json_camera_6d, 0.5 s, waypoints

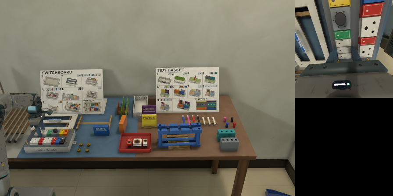R -625 197 1585, 2 84 54, -1 54 -84, 43. Base. Camera 1064, -2 -84 -54
{"arm": {"position": [-0.625, 0.197, 1.585], "rotation": [1.000, -0.008, -0.023, -0.015, 0.543, -0.840], "gripper": 0.043}, "base": [0.000, 0.000, 0.000]}

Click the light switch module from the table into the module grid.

{"arm": {"position": [-0.624, 0.208, 1.591], "rotation": [1.000, -0.014, -0.026, -0.015, 0.538, -0.843], "gripper": 0.033}, "base": [0.000, 0.000, 0.000]}
